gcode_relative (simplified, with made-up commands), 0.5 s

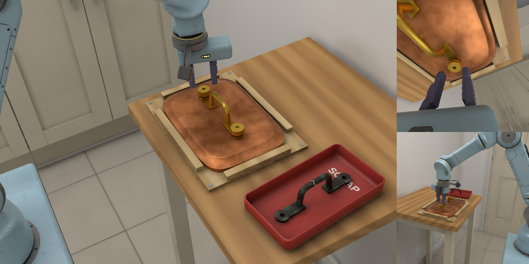R 538 55 72, 1 0 -100, -94 34 -1, 33. Camera 198 -744 709, 29 69 -67, 89 -45 -8

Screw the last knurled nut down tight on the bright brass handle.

G91 G1 X2.3 Y-15.1 Z-0.6 A0.3 B0.2 C56.4 S33.4
